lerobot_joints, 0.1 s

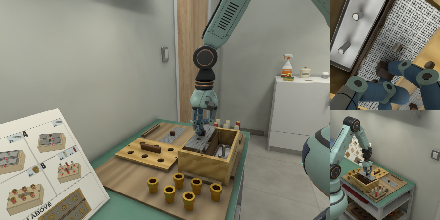R joints -26 27 120 -5 27 14, 382 187 129, 3 1 -100, 96 29 3, 17, tips 0 22 118, 13 6 148, -12 7 148. Torso joints 314. Base. Camera 42 701 399, 68 -66 -30, -71 -71 -5
{"j1.pos": -25.9, "j2.pos": 26.8, "j3.pos": 119.8, "j4.pos": -5.4, "j5.pos": 27.5, "j6.pos": 13.8, "grip.pos": 12, "thumb_x.pos": 0.0, "thumb_y.pos": 22.4, "thumb_z.pos": 118.2, "index_x.pos": 12.5, "index_y.pos": 6.3, "index_z.pos": 147.7, "middle_x.pos": -12.1, "middle_y.pos": 6.6, "middle_z.pos": 147.7, "t1.pos": 314.4, "forward.pos": 0.0, "left.pos": 0.0, "turn_left.pos": 0.0}

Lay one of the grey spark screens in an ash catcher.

{"j1.pos": -25.6, "j2.pos": 27.0, "j3.pos": 119.8, "j4.pos": -4.4, "j5.pos": 27.2, "j6.pos": 13.1, "grip.pos": 2, "thumb_x.pos": 0.0, "thumb_y.pos": 22.1, "thumb_z.pos": 117.8, "index_x.pos": -2.1, "index_y.pos": 4.3, "index_z.pos": 140.8, "middle_x.pos": 3.2, "middle_y.pos": 5.7, "middle_z.pos": 140.7, "t1.pos": 314.4, "forward.pos": 0.0, "left.pos": 0.0, "turn_left.pos": 0.0}
